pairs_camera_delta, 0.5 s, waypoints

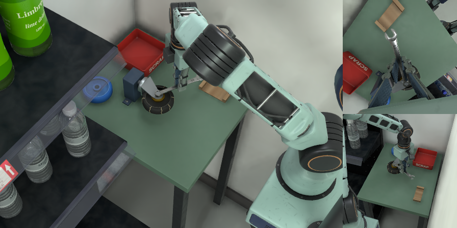R 26 -93 1478, -2 56 83, 44 75 -50, 11. Camera 1287, 2 -56 -83

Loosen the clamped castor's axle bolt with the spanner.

position x=-4 y=-5 z=+4 rotation rx=+0.3 ry=-2.8 rz=-5.2 grip=-11
